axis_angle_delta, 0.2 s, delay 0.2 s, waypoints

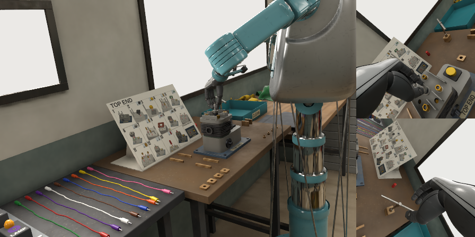R 389 -270 273, 0 0 -100, 94 34 0, 29, tips 15 25 124, 21 69 125, 4 69 126. L 357 111 197, 0 0 -100, -85 53 0, 2, tips 16 -36 124, 24 -54 126, 6 -52 124. Base. Camera -13 1304 498, 40 -88 -26, -92 -39 -10

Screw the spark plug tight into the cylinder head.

right position: 0.0 0.0 0.0; rotation: 0.54 -0.84 -0.01 0.4; gripper: 2.8; thumb: 0.0 0.0 0.0; index: 0.0 0.0 0.0
left position: -0.2 0.0 0.0; rotation: -0.01 0.01 -1.00 25.0; gripper: 0.0; thumb: 0.1 -1.3 -0.5; index: -0.2 1.0 -0.4; middle: -0.1 0.4 -0.2
base: 0.0 0.0 0.0
